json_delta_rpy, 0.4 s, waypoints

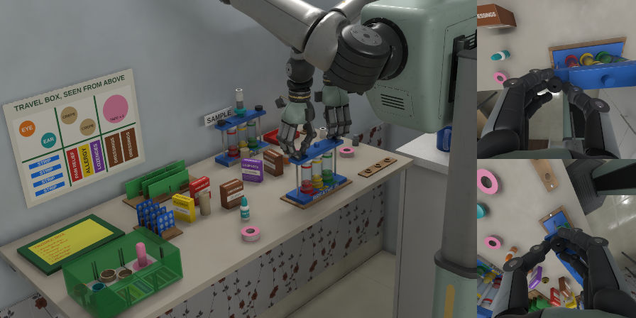R 391 -89 1066, -6 4 -100, -89 45 7, 22, tips 0 -18 145, 23 11 145, 0 22 148, -23 11 145. L 388 76 1066, 1 7 -100, -22 -97 -7, 22, tips 0 17 145, 23 -13 145, 0 -22 147, -23 -13 145. Base. Camera -643 1193 1759, 68 -59 -42, -68 -73 -6

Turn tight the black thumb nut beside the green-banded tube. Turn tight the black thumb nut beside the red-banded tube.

{"right": {"position": {"x": -2.9, "y": -2.0, "z": -0.1}, "rotation": {"roll": 0.0, "pitch": 0.1, "yaw": -52.5}, "grip": 0.06, "thumb": {"thumb_x": 0.0, "thumb_y": -0.3, "thumb_z": -0.3}, "index": {"index_x": 0.0, "index_y": 3.0, "index_z": 1.0}, "middle": {"middle_x": 0.0, "middle_y": -7.5, "middle_z": -2.0}, "ring": {"ring_x": 0.0, "ring_y": 3.4, "ring_z": 1.2}}, "left": {"position": {"x": -2.8, "y": 1.9, "z": 0.5}, "rotation": {"roll": -0.3, "pitch": -0.2, "yaw": -52.5}, "grip": 0.05, "thumb": {"thumb_x": 0.0, "thumb_y": -3.7, "thumb_z": -1.0}, "index": {"index_x": 0.0, "index_y": -1.4, "index_z": 0.3}, "middle": {"middle_x": 0.0, "middle_y": 7.5, "middle_z": -2.1}, "ring": {"ring_x": 0.0, "ring_y": -0.7, "ring_z": 0.2}}, "base": {"forward": 0.1, "left": 0.5, "turn_left": 0.0}}
